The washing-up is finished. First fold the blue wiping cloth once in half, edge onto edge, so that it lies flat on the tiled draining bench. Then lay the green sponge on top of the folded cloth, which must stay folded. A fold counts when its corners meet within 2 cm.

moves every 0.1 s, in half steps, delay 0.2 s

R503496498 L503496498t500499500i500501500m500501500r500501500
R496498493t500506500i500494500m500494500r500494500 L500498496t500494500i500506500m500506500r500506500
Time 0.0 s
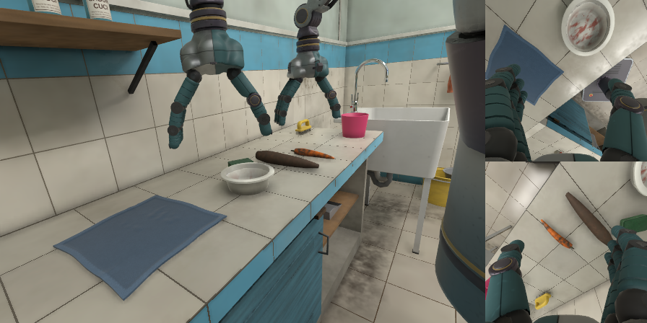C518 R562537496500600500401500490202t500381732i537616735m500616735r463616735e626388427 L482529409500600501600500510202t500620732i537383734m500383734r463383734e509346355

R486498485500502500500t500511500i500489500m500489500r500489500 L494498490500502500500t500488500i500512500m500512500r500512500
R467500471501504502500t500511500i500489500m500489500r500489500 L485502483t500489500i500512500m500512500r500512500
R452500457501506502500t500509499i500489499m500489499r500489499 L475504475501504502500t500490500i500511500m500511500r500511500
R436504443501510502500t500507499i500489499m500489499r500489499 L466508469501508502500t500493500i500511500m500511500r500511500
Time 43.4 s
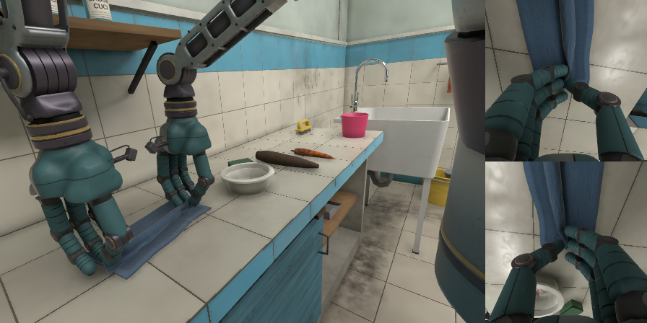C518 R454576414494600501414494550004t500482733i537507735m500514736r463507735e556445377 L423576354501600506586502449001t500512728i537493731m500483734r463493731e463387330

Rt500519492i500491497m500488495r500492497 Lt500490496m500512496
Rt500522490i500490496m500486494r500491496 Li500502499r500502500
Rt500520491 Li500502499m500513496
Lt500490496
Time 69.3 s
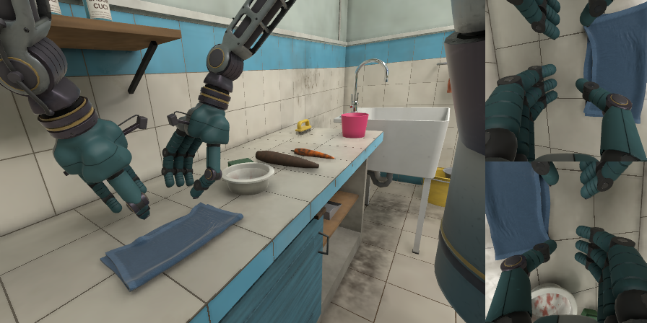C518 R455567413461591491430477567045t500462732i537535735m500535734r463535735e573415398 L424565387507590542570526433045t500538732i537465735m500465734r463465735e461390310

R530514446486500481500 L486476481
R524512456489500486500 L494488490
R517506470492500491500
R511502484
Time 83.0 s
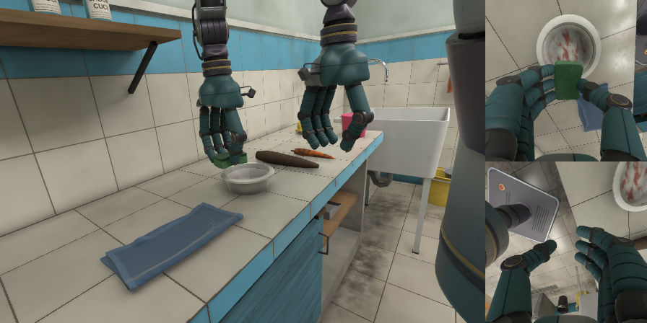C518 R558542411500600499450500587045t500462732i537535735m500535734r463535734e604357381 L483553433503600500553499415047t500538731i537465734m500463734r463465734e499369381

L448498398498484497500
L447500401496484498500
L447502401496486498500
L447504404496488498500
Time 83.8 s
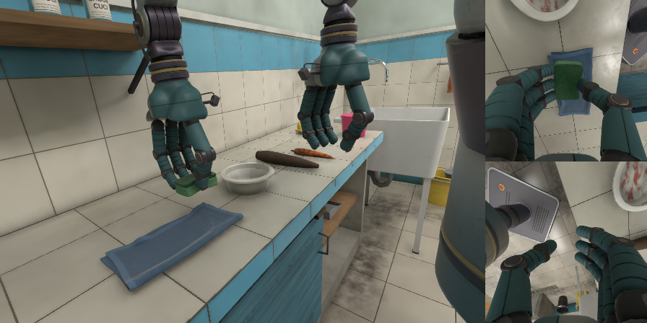C518 R558542411500600499450500587045t500462732i537535735m500535734r463535734e604357381 L461555393506600499568495427047t500538731i537464734m500463734r463465734e486366358

L459552420500494500500
L473562442
L485562462
L497550483
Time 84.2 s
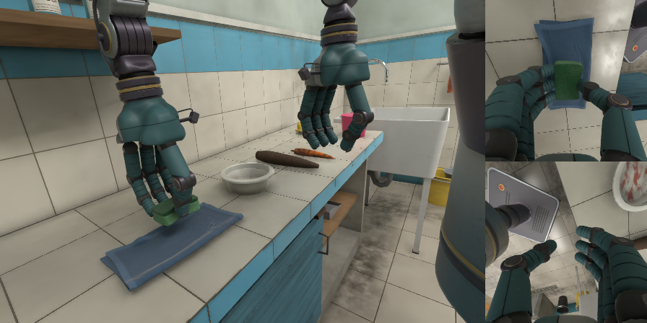C518 R558542411500600500450500587045t500462732i537535735m500535734r463535734e604357382 L451564376508600499571494430047t500538731i537464734m500463734r463465734e477372349

L501532494
L503512498t500500499i500498500m500499500r500498500
Lt500509500i500490500m500491500r500490500
L502496499t500516500i500484500m500486500r500484500
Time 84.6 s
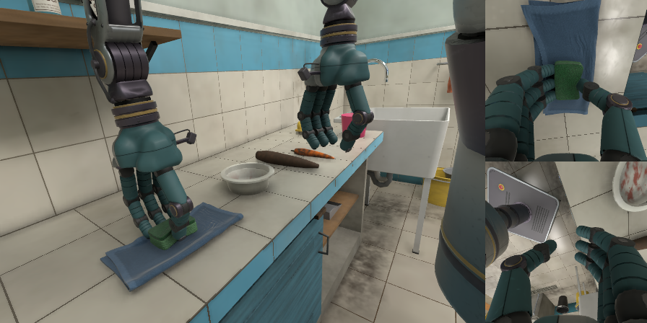C518 R558542411500600500450500587045t500462732i537535735m500535734r463535734e604357381 L450574373508600499572494430047t500538731i537464734m500463734r463465734e471381349

Lt500515500i500486500m500487500r500485500
Lt500512500i500490500r500491500
Lt500505500i500497500m500497500
L503496498t500501500
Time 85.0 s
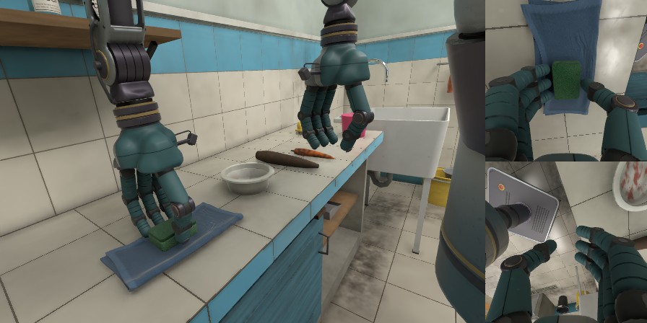C518 R559542411500600500450500587045t500462732i537535735m500535734r463535734e604357381 L450574373507600499572495430074t500552732i537449734m500449734r463449734e471381350

L503496498500498500500
hold
hold
hold
L501486497
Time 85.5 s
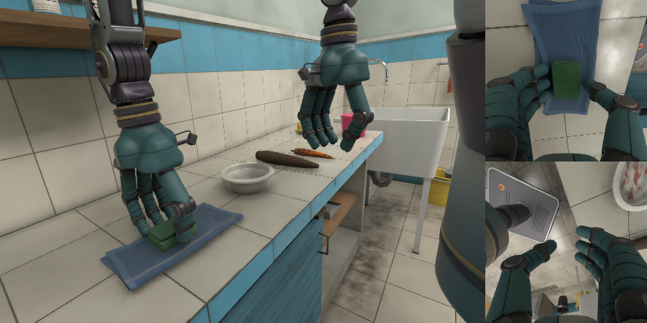C518 R559542411500600500450500587045t500462732i537535735m500535734r463535734e604357381 L450574373507600499572494431079t500555732i537448734m500448734r463448734e471381350

L501474497
L496452493
L491436489e514464465
L478420481499500498500e518456453
L467412471498500497500
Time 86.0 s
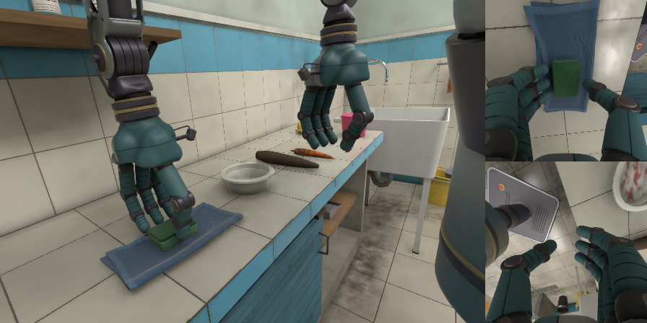C518 R558542411500600499450500587045t500462732i537535735m500535734r463535734e604357381 L450570372507600499572495431079t500555732i537448734m500448734r463448734e473377349

L457412466497500495500
L451416463497500492500
L453428463
L458442467
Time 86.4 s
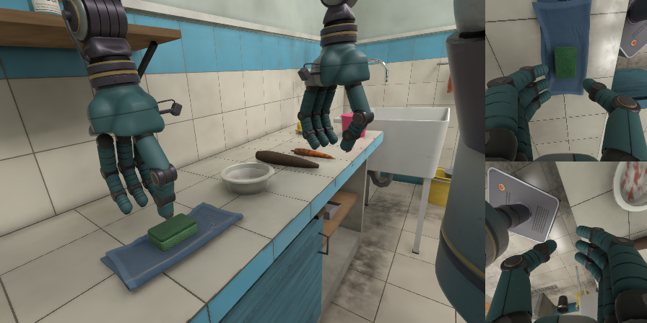C518 R559542411500600499450500587045t500462732i537535735m500535734r463535734e604357382 L443554367508600498572493431079t500555732i537448734m500448734r463448734e479367339

L472460475498500497500
L482472483
L492486491
hold
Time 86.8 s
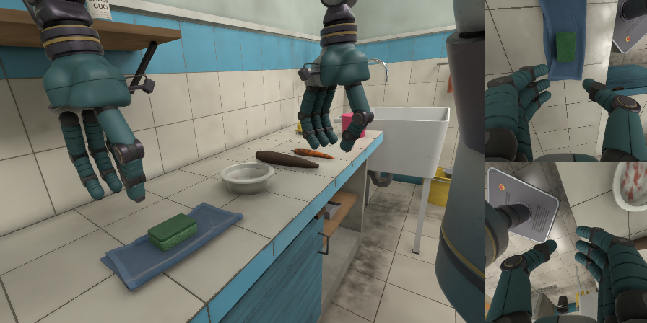C518 R559542411500600499450500587045t500462732i537535735m500535734r463535734e604357382 L435541361511599497571490431079t500555732i537448734m500448734r463447734e482362332

hold
hold
hold
hold
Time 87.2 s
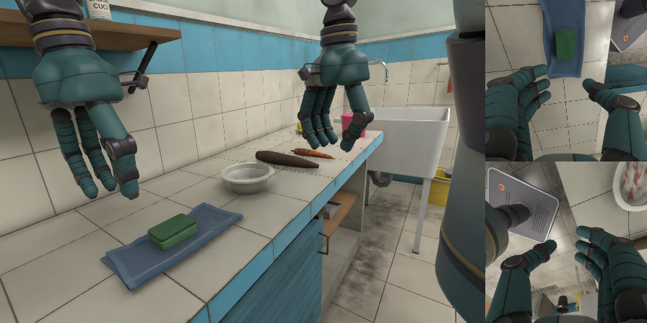C518 R558542411500600499450500587045t500462732i537535735m500535734r463535734e604357382 L434540360512599497572489431079t500555732i537448734m500448734r463447734e482362332

hold
hold
hold
hold
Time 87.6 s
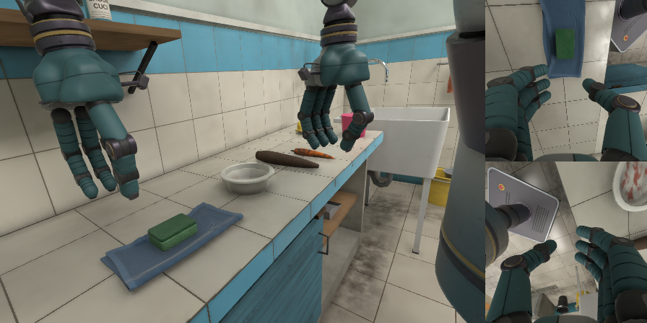C518 R558542411500600500450500587045t500462732i537535735m500535734r463535734e604357382 L434540360512599497572489431079t500555732i537448734m500448734r463447734e482362332

hold
hold
hold
hold
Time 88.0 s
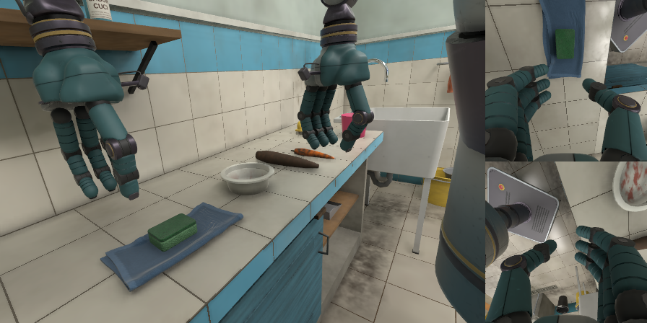C518 R558542411500600500450500587045t500462732i537535735m500535734r463535734e604357382 L434540360512599497572489431079t500555732i537448734m500448734r463447734e482362332

done
